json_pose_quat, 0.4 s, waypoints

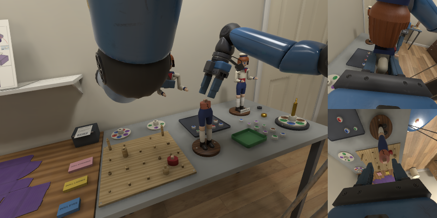R 464 -161 988, 13 41 -90, -96 27 -1, 53. L 540 -36 1044, -17 -95 -27, -98 18 0, 34. Base. Camera 56 286 1173, 80 -47 -37, -54 -83 -11
{"right": {"position": [0.464, -0.161, 0.988], "rotation": [0.180, -0.591, 0.776, 0.127], "gripper": 0.053}, "left": {"position": [0.540, -0.036, 1.044], "rotation": [0.464, 0.510, -0.612, 0.387], "gripper": 0.034}, "base": [0.000, 0.000, 0.000]}

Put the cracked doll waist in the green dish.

{"right": {"position": [0.460, -0.150, 0.954], "rotation": [0.175, -0.590, 0.776, 0.135], "gripper": 0.054}, "left": {"position": [0.577, 0.013, 1.049], "rotation": [0.454, 0.526, -0.599, 0.398], "gripper": 0.024}, "base": [0.000, 0.000, -0.001]}
